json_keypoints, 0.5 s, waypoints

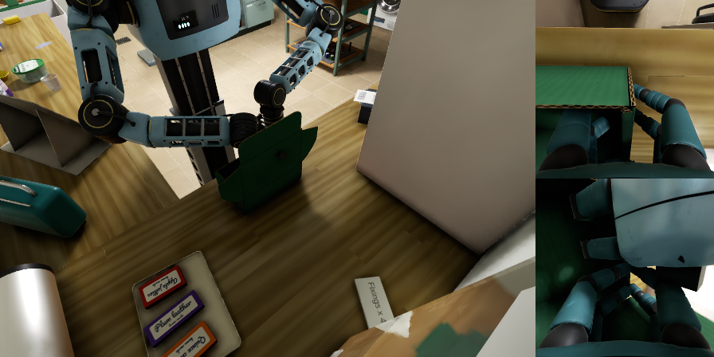R 465 30 80, 0 63 -78, 0 78 63, 0, tips 19 2 126, 19 11 133, -19 11 133, -19 1 126. L 406 40 23, 14 0 -99, 0 100 0, 4, tips 19 11 128, 19 -8 128, -19 -8 128, -19 11 128. Base. Camera 902 -349 656, -54 36 -76, 62 78 -6
{"right": {"points": [464.7, -45.5, 172.9, 464.9, 22.3, 73.4, 464.9, 37.9, 86.0], "thumb": [18.8, 1.6, 126.4], "index": [18.6, 11.0, 132.6], "middle": [-18.6, 10.7, 132.7], "ring": [-18.6, 1.4, 126.2]}, "left": {"points": [389.1, 39.9, 142.2, 406.2, 51.8, 23.4, 406.2, 28.2, 23.4], "thumb": [18.5, 11.5, 127.6], "index": [18.6, -8.3, 127.8], "middle": [-18.6, -8.2, 127.6], "ring": [-18.6, 11.2, 127.7]}, "base": [0.0, 0.0, 0.000]}

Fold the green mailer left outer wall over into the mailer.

{"right": {"points": [464.2, -44.4, 163.8, 464.1, 21.8, 63.1, 464.1, 37.8, 75.7], "thumb": [18.8, -0.6, 128.6], "index": [18.6, -3.6, 126.8], "middle": [-18.6, -2.7, 126.9], "ring": [-18.6, 0.6, 127.4]}, "left": {"points": [389.5, 38.4, 143.4, 406.5, 48.4, 24.7, 406.4, 28.4, 24.6], "thumb": [18.5, 10.6, 127.6], "index": [18.6, -6.7, 127.9], "middle": [-18.6, -3.4, 125.8], "ring": [-18.6, 1.0, 122.2]}}
